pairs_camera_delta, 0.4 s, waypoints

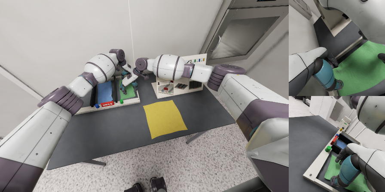R -115 -38 779, 0 62 79, -97 18 -14, 56, tips 21 20 153, 30 96 155, 6 97 154. L -156 -160 890, -34 50 79, -91 2 -40, 54, tips 21 -20 153, 30 -96 155, 6 -92 154. Base. Head -15 52. Camera 643, 0 -62 -78

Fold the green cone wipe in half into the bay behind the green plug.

R: position x=+27 y=-64 z=-69 rotation rx=-0.7 ry=+0.0 rz=-0.7 grip=+1 thumb thumb_x=+0 thumb_y=-1 thumb_z=+0 index index_x=+0 index_y=+0 index_z=+0 middle middle_x=+0 middle_y=+0 middle_z=+0 | L: position x=-8 y=-4 z=-10 rotation rx=-0.1 ry=+0.1 rz=+0.2 grip=+6 thumb thumb_x=+0 thumb_y=+0 thumb_z=+0 index index_x=+0 index_y=+0 index_z=+0 middle middle_x=+0 middle_y=-11 middle_z=+1 | base forward=+0 left=+0 turn_left=+0.0
